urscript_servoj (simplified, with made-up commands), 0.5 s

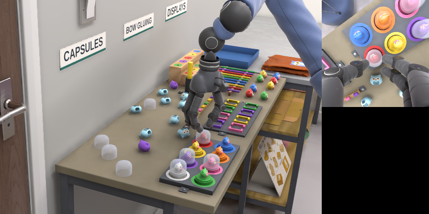R joints 15 133 -4 128 -71 40 142, 439 -549 862, 1 0 -100, 97 -25 1, 26, tips 0 -25 176, 15 24 178, -15 24 178. Torso joints 295. Base. Camera 1520 265 1452, -68 -63 -37, -69 72 5
servoj([0.2633, 2.3219, -0.0702, 2.2340, -1.2449, 0.6909, 2.4765])
rq_move(211)
set_thumb([0.000, -0.025, 0.176])
set_index([0.015, 0.024, 0.178])
set_middle([-0.015, 0.024, 0.178])
set_torso([0.295])
set_base([0.000, 0.000, 0.0000])

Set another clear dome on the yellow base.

servoj([0.1129, 2.3287, -0.0729, 2.0298, -1.2364, 0.6804, 2.3310])
rq_move(169)
set_thumb([0.000, -0.038, 0.176])
set_index([0.015, 0.037, 0.178])
set_middle([-0.015, 0.036, 0.178])
set_base([0.000, 0.000, 0.0002])
